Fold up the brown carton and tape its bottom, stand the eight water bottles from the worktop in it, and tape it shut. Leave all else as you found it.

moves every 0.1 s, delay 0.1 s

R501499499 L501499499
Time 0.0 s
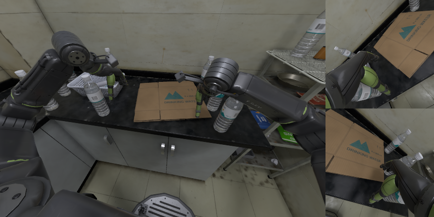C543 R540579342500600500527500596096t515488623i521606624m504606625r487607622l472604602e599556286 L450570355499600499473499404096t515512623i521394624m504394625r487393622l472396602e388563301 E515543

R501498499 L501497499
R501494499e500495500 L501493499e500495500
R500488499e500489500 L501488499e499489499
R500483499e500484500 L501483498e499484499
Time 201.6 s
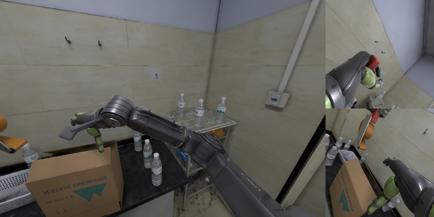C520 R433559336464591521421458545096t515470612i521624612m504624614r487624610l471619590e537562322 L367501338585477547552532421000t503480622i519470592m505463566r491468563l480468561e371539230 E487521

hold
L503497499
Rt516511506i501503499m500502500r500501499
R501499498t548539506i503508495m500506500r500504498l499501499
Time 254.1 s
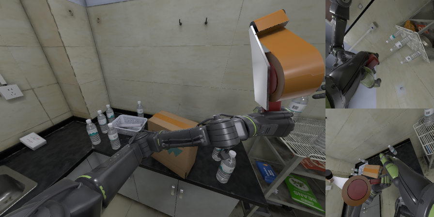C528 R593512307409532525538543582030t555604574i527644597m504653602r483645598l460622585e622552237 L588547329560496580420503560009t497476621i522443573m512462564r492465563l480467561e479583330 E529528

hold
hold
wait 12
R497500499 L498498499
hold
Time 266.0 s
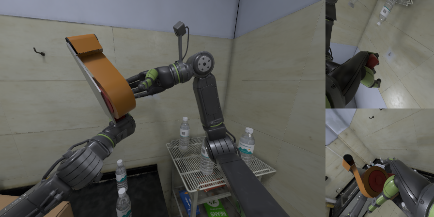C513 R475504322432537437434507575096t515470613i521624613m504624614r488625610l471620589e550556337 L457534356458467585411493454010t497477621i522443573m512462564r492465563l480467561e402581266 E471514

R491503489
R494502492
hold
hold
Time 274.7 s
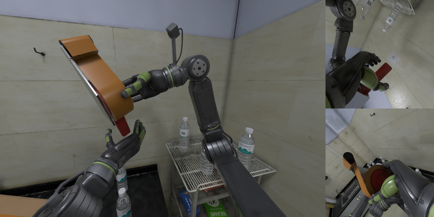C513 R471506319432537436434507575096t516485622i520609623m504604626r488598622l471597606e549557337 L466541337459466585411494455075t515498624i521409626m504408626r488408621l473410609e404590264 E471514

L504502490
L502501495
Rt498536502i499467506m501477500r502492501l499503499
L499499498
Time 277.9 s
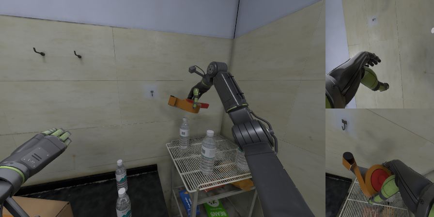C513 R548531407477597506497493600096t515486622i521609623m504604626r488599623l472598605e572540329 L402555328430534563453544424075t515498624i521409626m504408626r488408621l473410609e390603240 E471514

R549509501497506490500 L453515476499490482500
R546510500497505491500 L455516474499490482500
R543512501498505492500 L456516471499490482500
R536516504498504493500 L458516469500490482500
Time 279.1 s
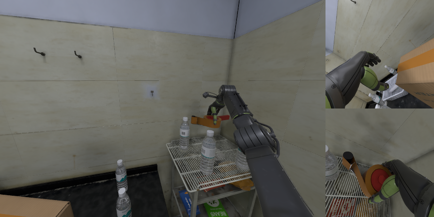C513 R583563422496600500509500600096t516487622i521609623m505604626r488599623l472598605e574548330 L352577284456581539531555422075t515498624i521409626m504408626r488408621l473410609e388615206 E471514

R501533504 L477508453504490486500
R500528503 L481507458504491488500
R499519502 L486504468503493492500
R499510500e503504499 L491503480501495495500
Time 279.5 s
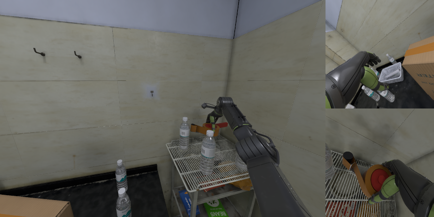C513 R583578425496600500509500600096t516486622i521609623m505604626r488599623l472598605e577557330 L343581266466586539551552431075t515498624i521409626m504408626r488408621l473410609e391618200 E471514

R499503498t496538501r501494501 L495501490
hold
R500497498 L500499499500500500500
hold
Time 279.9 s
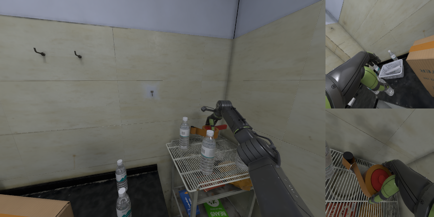C513 R583580425496600501509500600096t515487622i521609623m505604626r488599623l472598605e579557330 L342581263468587538555550433075t515498624i521409626m504408626r488408621l473410609e391618199 E471514

hold
hold
hold
R499495497
hold
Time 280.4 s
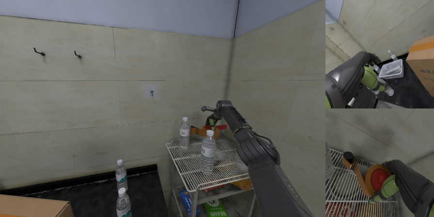C513 R583580425496600501509500600096t515486622i521609623m505605626r488599623l472598605e579557330 L342581263468587538555550433075t515498624i521409626m504408626r488408621l473410609e391618199 E471514

hold
hold
R500501498
R500507498
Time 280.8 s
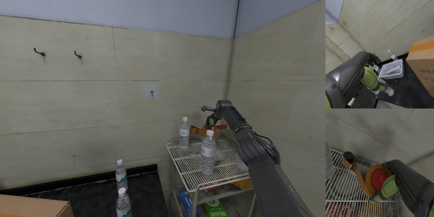C513 R583580425496600501509500600096t515486622i521609623m505605626r488600623l472598605e579557330 L342581263468587538555550433075t515498624i521409626m504408626r488408621l473410609e391618199 E471514

R499516498
R499522498
R500524498t497538502r501494501
R500523498
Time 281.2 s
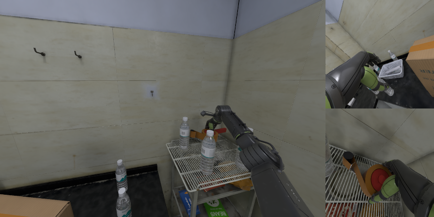C513 R583590425497600501509500600096t516486622i521609623m505604626r488599623l472598605e582563328 L342581263468587538555550433075t515498624i521409626m504408626r488408621l473410609e391618199 E471514

R499520498
R499516497500500500500
R499510498
R499505498
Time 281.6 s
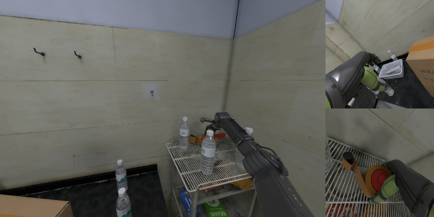C513 R583598425496600501509500600096t514487622i521609623m505604626r488599623l472598605e584568327 L342581263468587538555550433075t515498624i521409626m504408626r488408621l473410609e391618199 E471514

R500501498
hold
hold
hold
R499497498
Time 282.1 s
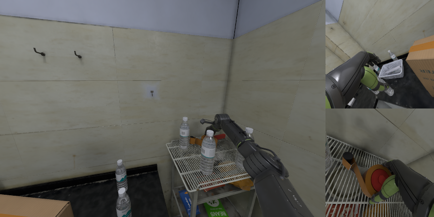C513 R583599425496600500509500600096t514486622i521609623m505604626r488599623l472598605e584568327 L342581263468587538555550433075t515498624i521409626m504408626r488408621l473410609e391618199 E471514

R499500498
R499502498
R500503498
R500502498
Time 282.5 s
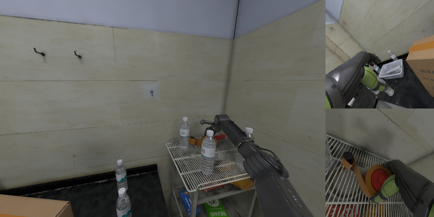C513 R583601425496600501509500600096t514487622i521609623m505604626r488599623l472598605e585569327 L342581263468587538555550433075t515498624i521409626m504408626r488408621l473410609e391618199 E471514

R500502498
R499502498
R499503498
R500506498
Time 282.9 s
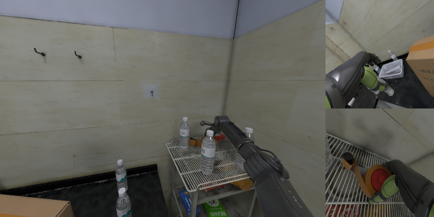C513 R583602426496600501509499600096t514486622i521609623m505604626r488599623l472598605e585570327 L342581263468587538555550433075t515498624i521409626m504408626r488408621l473410609e391618200 E471514

R500499499t500538502r501495501
hold
hold
R500499498
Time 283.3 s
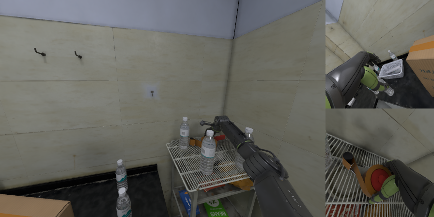C513 R583602426497600501509500600096t516486622i521609623m505604626r488600623l472598605e585569327 L342582263468587538555550433075t515498624i521409626m504408626r488408621l473410609e391618199 E471514

hold
hold
Rt499521504i499482505m500487501r501497500
Rt500502501i500498501m500499500r500499500
Rt500498500i500501499m500502499r500502500l500502499
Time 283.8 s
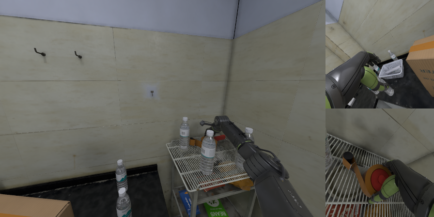C513 R583602425497600501509500600096t516485622i521610622m505605626r488600623l472598605e585570327 L342581263468587538555550433075t515498624i521409626m504408626r488408621l473410609e391618199 E471514

Rt500499500i500503498m500504498r500505500l500503498
Rt500497498i500509494m500510494r500511496l500508495
Rt500487492i500518485m500517488r500521488l499519486
Rt500485490i500513489
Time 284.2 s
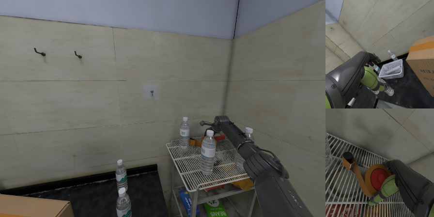C513 R583602425497600500509500600096t516480620i521617618m505612622r488608620l472605601e585570327 L342581263468587538555550433075t515498624i521409626m504408626r488408621l473410609e391618199 E471514

Rt500491493i500504497l499510491
Rt498499498r499504497l499504496
Rt499501500i500497503r499502498
hold
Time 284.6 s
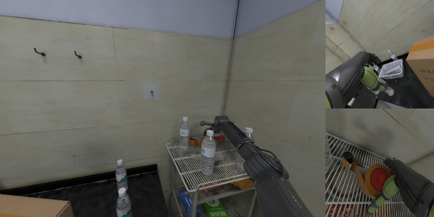C513 R583602425497600501509500600096t515468612i521625612m504624613r488624611l471620589e585570327 L342581263468587538555550433075t515498624i521409626m504408626r488408621l473410609e391618199 E471514

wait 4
R500497499t500501500
R500493499
R499487498
R499481498
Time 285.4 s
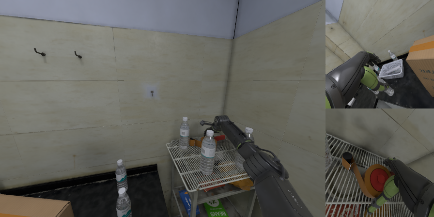C513 R583601425497600501509500600096t515470612i521624613m504624613r487624610l471621589e584569327 L342581263468587538555550433075t515498624i521409626m504408626r488408621l473410609e391618199 E471514

R499475498
R500469499
R500464499
R500466498
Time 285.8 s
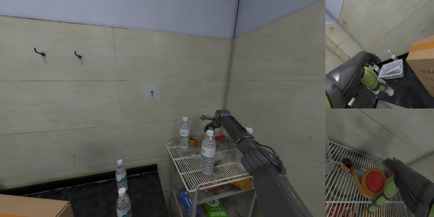C513 R583590425496600501509500600096t515470612i521624613m504624613r487624610l471621589e581562329 L342581263468587538555550433075t515498624i521409626m504408626r488408621l473410609e391618199 E471514

R499473498
R500482498
R500491498
hold
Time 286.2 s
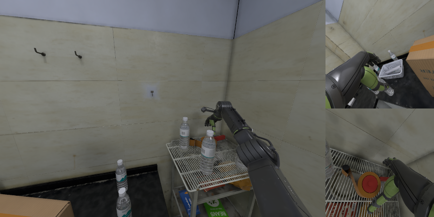C513 R583580425496600501509500600096t515470612i521624613m504624613r487624610l471621589e578557330 L342582263468587538555550433075t515498624i521409626m504408626r488408621l473410609e391618199 E471514

hold
hold
R500498499
R500495498
R499489497
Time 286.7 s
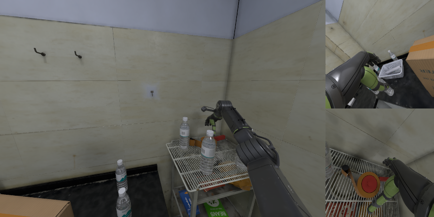C513 R584580425496600500509500600096t515470612i521624613m504624613r487624610l471621589e578557330 L342581263468587538555550433075t515498624i521409626m504408626r488408621l473410609e391618199 E471514

R499481496
R498471494
R498464492
R498460490
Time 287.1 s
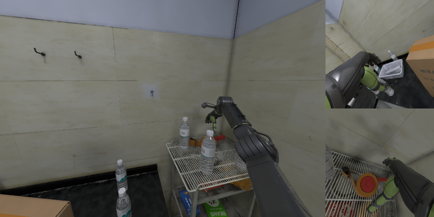C513 R583571424496600501509500600096t515470612i521624613m504624613r487624610l471621589e575550331 L342581263468587538555550433075t515498624i521409626m504408626r488408621l473410609e391618199 E471514

R497459487
R496461482
R495463477
R495467473
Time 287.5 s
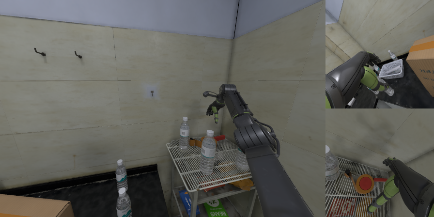C513 R582554418496600501509500600096t515470612i521624613m504624613r487624610l471621589e575543329 L342582263468587538555550433075t515498624i521409626m504408626r488408621l473410609e391618199 E471514

R494472474
R496480480e509497495
R497488488
R499495494
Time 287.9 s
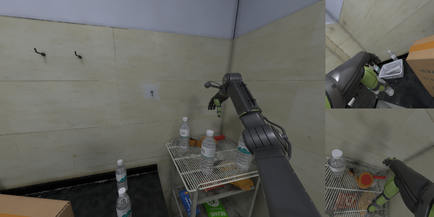C513 R580544409496600501509500600096t515470612i521624613m504624613r487624610l471621589e580543327 L342581263468587538555550433075t515498624i521409626m504408626r488408621l473410609e391618200 E471514

hold
hold
hold
hold
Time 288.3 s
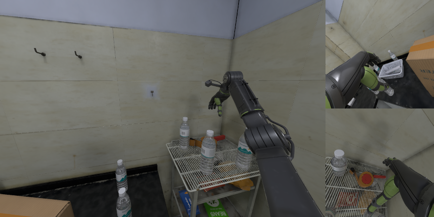C513 R579544409496600500509500600096t515470612i521624613m504624613r487624610l471621589e580543327 L342581263468587538555550433075t515498624i521409626m504408626r488408621l473410609e391618199 E471514

hold
R500500499
hold
hold
hold
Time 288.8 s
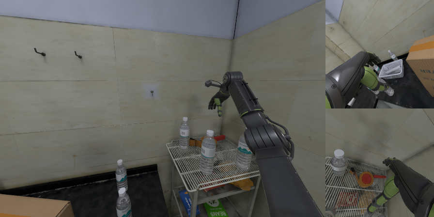C513 R579544409496600500509500600096t515470612i521624613m504624613r487624610l471621589e580543327 L342582263468587538555550433075t515498624i521409626m504408626r488408621l473410609e391618199 E471514

B500502499
R500499498 B499507495
B497516490
B495525484
B493533479
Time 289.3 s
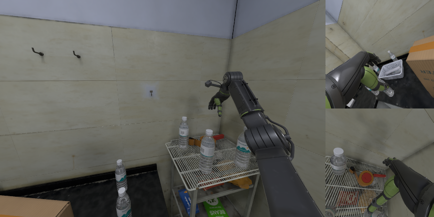C514 R579545408496600500509500600096t515470612i521624613m504624613r487624610l471621589e578543324 L341581263468587538555550433075t515498624i521409626m504408626r488408621l473410609e388618198 E471514

B492541474
B492548469
B491554465
B490559462
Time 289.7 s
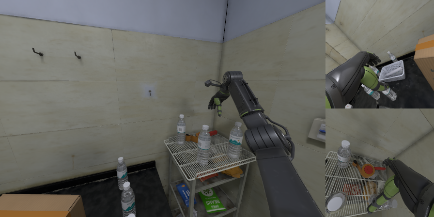C513 R579544409496600500509500600096t515470612i521624613m504624613r487624610l471621589e578543324 L341581263468587538555550433075t515498624i521409626m504408626r488408621l473410609e387618199 E471514

B490562461
B490564459
B489565458
B489565458
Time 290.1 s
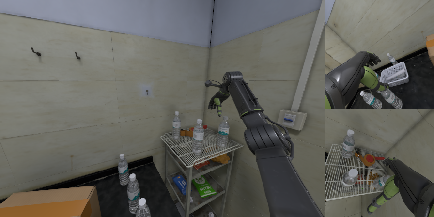C513 R579544409496600500509500600096t515470612i521624613m504624613r487624610l471621589e578543323 L342582263468587538555550433075t515498624i521409626m504408626r488408621l473410609e388618199 E471514

B490564459
B490562460
B490557463
B491553466
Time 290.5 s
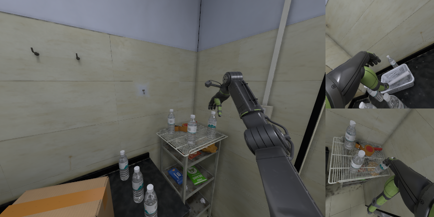C513 R579544409496600501509500600096t515470612i521624613m504624613r487624610l471621589e579543324 L342582263468587538555550433075t515498624i521409626m504408626r488408621l473410609e389618200 E471514

B492547470
B493540474
B494532479
B496524485
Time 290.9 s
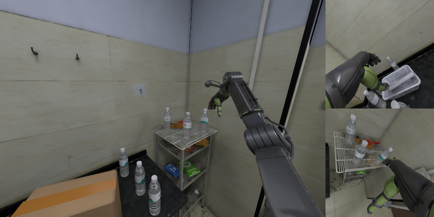C513 R579544409496600501509500600096t515470612i521624613m504624613r487624610l471621589e580543326 L342582264468587539555550433075t515498624i521409626m504408626r488408621l473410609e390618200 E471514

B497515491
B498507496
hold
hold
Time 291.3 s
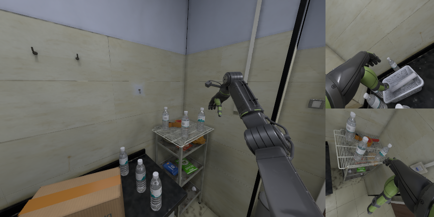C513 R580544409496600501509500600096t515470612i521624613m504624613r487624610l471621589e581543327 L342582264468587538555550433075t515498624i521409626m504408626r488408621l473410609e392618200 E471514

hold
hold
hold
hold
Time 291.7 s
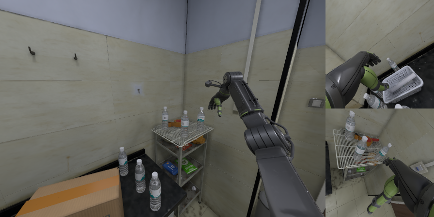C513 R579544409496600500509500600096t515470612i521624613m504624613r487624610l471621589e580543327 L342581263468587538555550433075t515498624i521409626m504408626r488408621l473410609e391618199 E471514

Lt513494501i500492498m500497500r500499500
Lt541472497i502475492m500485500r499492500l499495498
Lt555446481i504463484m500460492r498476496l496490496
Lt540427462i505463478m500452484r496458484l491478487
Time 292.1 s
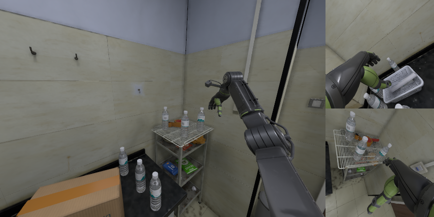C513 R579544409496600500509500600096t515470612i521624613m504624613r487624610l471621589e580543327 L342582263468587538555550433073t545482624i522391621m504397626r487402621l472408608e391618200 E471514

Lt500426454i503478484m500464482r496463482l490475482
Lt484451468i501490491l491478481
Lt487479484i501493493m501490490r499490491l495486486
Lt492494497r499494493l498495493
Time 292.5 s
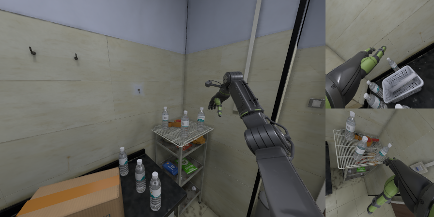C513 R579544409496600500509500600096t515470612i521624613m504624613r487624610l471621589e580543327 L342582263468587538555550433029t562400576i526361601m504352608r483360603l461381590e391618200 E471514

Rt500499500 Lt494497500m500496496l499498497
Rt513508505i500503498m500502500 Ll500500499
Rt545536507i502509494m500507500r500504499
Rt562567494i504514490m500519496r498509496l497501499 Lt501500500
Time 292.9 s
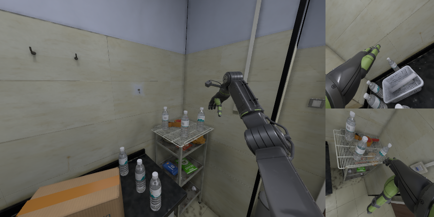C513 R579544409496600500509500600096t524475615i521626611m504626613r487625610l471621589e580543327 L342581263468587538555550433030t556396574i527356597m504347602r482355597l460378585e391618200 E471514

Rt548590472i504513490m500524491r496516491l493500499
Rt506593459i503510490m500519490r496515490l492499500 Lt499500500
Rt481567465l494499500 Lt497499500
Rt472535484i501503497l495504495 Lt496499500
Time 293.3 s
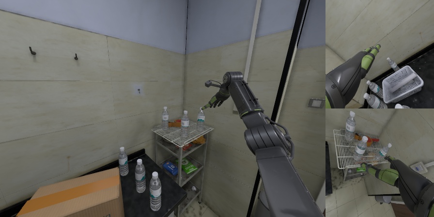C513 R579544409496600500509500600050t581582583i526642599m504653603r483643599l464618591e580543327 L342582263468587538555550433030t557397574i527356597m504347602r482355597l460378585e391618200 E471514

Rt483512497r499501499 Lt499499500
Rt490505500m500500499l498504495 E501502
Rl500500499 E516515
Rm500500499l500500499 E545541
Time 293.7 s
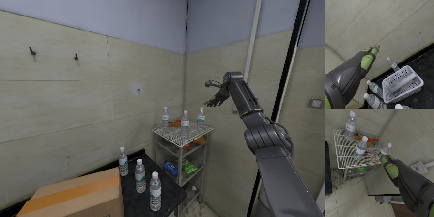C514 R580544408496600500509500600030t557603574i527644597m504653602r482644598l460623586e580543326 L342581264468587539555550433029t555396574i527356597m504347602r482355597l460378585e391618200 E471514

Rt501500500 E579571
E604594
Rm500500501 E611600
Rt499500500 E598589
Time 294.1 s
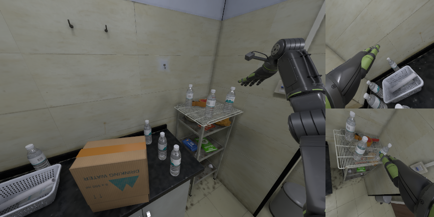C531 R635537373497600502541500591030t558603574i527644597m504653601r482644598l460623585e608537296 L362575314482587547530550419029t555396574i527356597m504347602r482355597l460378585e387611238 E490531

E568561
Rt499500500
hold
hold
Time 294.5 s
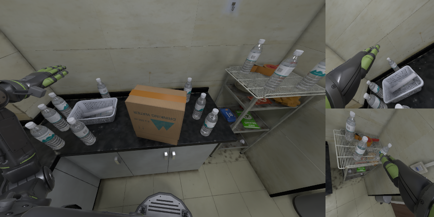C546 R670532331497600503566500575030t556604574i527644597m504653602r482644598l460623585e623532264 L393570353497587550505550414029t555396574i527356597m504347602r482355597l460378585e395606273 E507546

hold
hold
hold
R491499503501500502500 L495496503500503497500
R482499509503500504500 L490493508500506494500
